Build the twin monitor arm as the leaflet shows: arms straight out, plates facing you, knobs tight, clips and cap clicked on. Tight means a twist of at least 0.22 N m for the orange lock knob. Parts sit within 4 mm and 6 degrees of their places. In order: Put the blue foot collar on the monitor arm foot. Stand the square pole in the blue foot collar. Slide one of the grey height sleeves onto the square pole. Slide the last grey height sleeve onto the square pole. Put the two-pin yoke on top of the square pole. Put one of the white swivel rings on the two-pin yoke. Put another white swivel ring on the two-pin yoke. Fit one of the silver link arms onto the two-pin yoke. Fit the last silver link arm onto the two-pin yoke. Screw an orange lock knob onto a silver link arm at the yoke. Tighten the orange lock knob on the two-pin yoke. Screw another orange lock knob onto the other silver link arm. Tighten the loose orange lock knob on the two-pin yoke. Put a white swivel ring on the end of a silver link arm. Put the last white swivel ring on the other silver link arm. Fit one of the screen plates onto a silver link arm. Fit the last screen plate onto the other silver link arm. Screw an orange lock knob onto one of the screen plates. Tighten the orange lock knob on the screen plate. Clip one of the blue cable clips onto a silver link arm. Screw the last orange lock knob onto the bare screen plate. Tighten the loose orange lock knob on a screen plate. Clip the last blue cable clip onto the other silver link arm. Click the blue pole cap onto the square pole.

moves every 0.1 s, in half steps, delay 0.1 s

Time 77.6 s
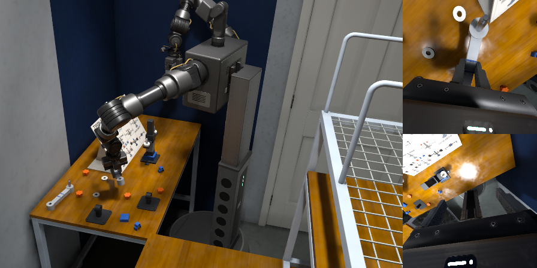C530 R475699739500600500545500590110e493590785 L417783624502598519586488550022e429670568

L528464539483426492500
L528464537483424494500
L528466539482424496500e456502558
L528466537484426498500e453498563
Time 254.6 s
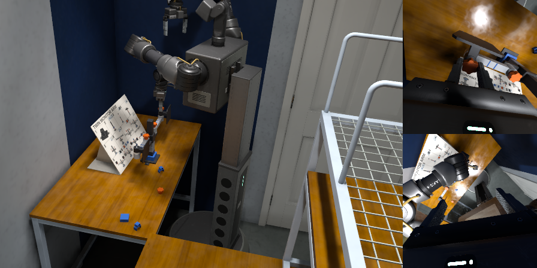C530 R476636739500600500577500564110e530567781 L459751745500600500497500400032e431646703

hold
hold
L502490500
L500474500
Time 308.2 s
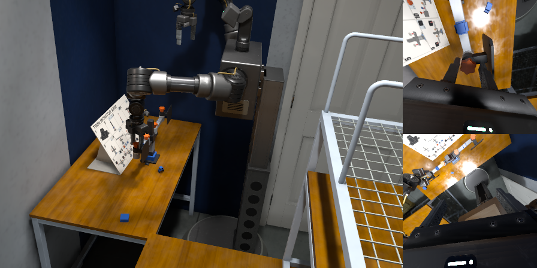C530 R491636707500600500553500585110e530567763 L439751642499600500578501437042e450645594

L500492502
L500478502
L504452500502496500492
L513428495504490502500
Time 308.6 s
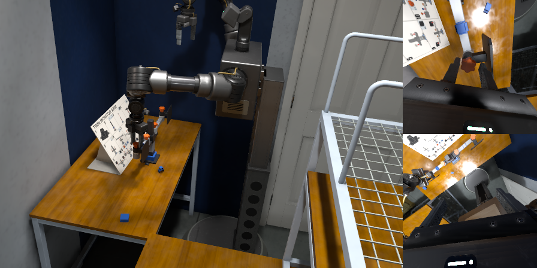C530 R491636707500600500553500585110e530567763 L439748643500600500577500437042e450644594

L532424485508476505500
L561442476513454509500
L579470472519438510500
L581492478523432510500e523508432
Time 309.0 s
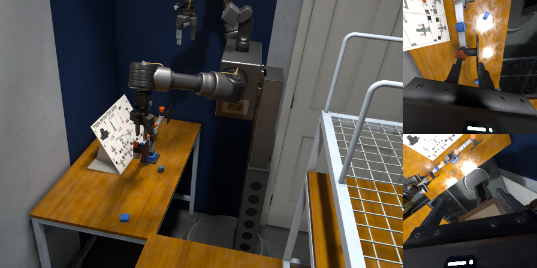C530 R491636707500600500553500585110e530567763 L447735640494600506589508455034e454636585

L575512490527430509500e515524451
L568530503530430505500
L558554522530430503500
L546578541532432501500
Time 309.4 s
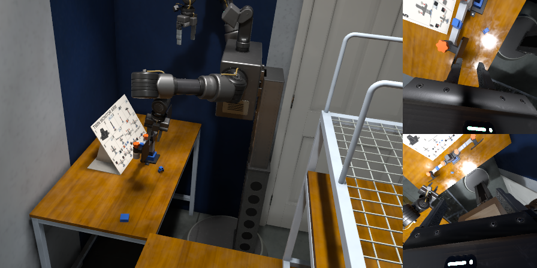C530 R491636707500600500553500585110e530567763 L461738638483597519598517502034e457640574

L532598556530438499500
L517608564528446499500e493638529
L507614569526454499500e508642523
L503616571526456499500e525648511
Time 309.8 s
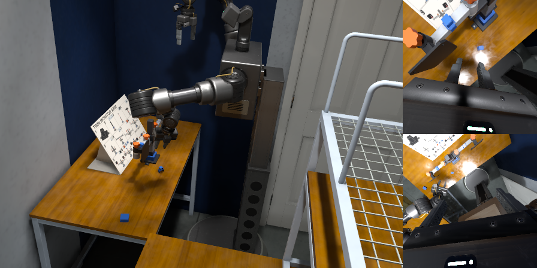C530 R491636707500600500553500585110e530567763 L466757649474592528590513543034e454662579

L503616569526460497500e540644500
L501608562524464499500e549632497
L501592546518474498500
L499566524510486499500
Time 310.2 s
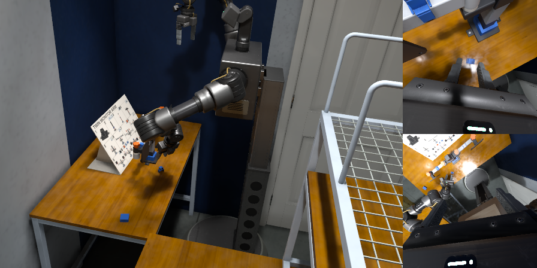C530 R491636707500600500553500585110e530567763 L467779662467588535575502566034e460689582

L497540510506496501500
L498518504
L498506502
hold
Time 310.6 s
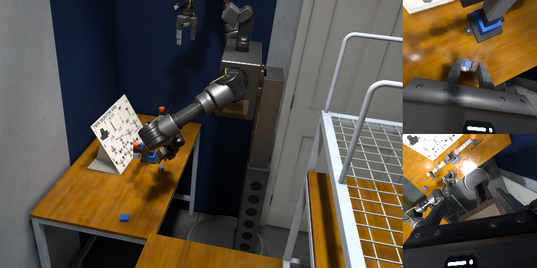C530 R491636707500600500553500585110e530567763 L467786664466587537573500569034e465698581

hold
L500510500
L500522500
L500542500
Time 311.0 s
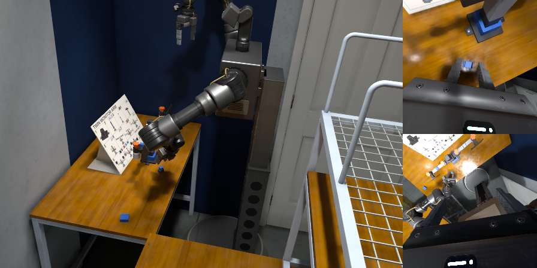C530 R491636707500600500553500585110e530567763 L467787664466586537573500569034e465699581

L500550502
L500546500
L500532500500498502466
L500516500
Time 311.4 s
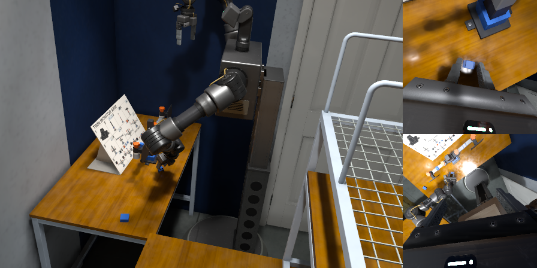C530 R491636707500600500553500585110e530567763 L467796664466586537573500569034e468704583

L500506500500500500500
hold
L500500500
hold
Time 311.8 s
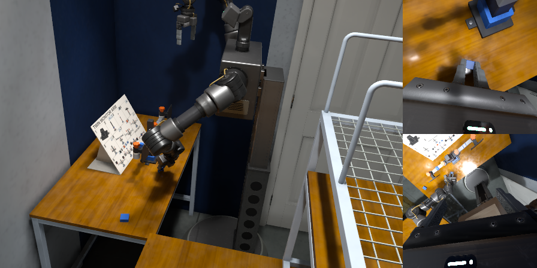C530 R491636707500600500553500585110e530567763 L467797664465586537573500569017e468705583

L502498500
L502484500
L502464502
L506434517498504500500e473464509
L517412534496512500500e458450532
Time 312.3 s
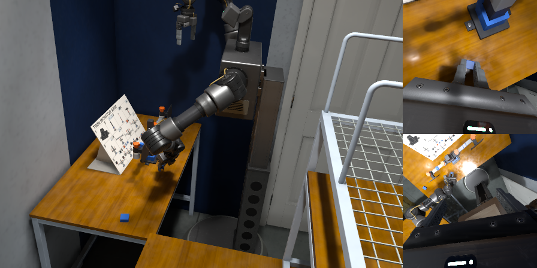C530 R491636707500600500553500585110e530567763 L467793664466586537573500569017e468704582

L532402562494522497500e446446571
L542400583494530495500e440438608
L546402593494534497500e441428639
L544402597494536497500
